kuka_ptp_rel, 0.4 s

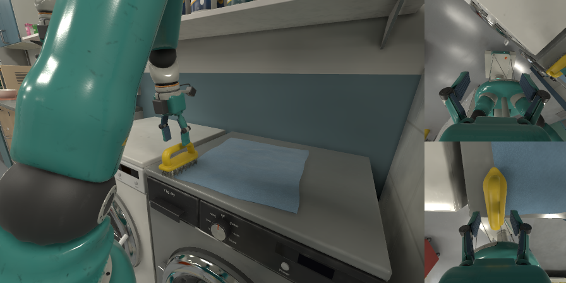R joints -3 6 120 -33 51 54, 414 -264 955, 14 -9 -99, -52 -86 0, 60. L joints -26 34 53 -18 101 24, 510 96 1130, 0 0 -100, 0 -100 0, 96. Torso joints 482. Camera -136 -368 1132, 95 -1 -32, 0 -100 2

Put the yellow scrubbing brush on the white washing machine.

R: PTP_REL {A1 2.74, A2 3.91, A3 2.26, A4 -3.47, A5 -6.25, A6 2.51}
R: GRIP(56.8)
L: PTP_REL {A1 0.06, A2 -0.11, A3 0.22, A4 -0.01, A5 -0.12, A6 -0.02}
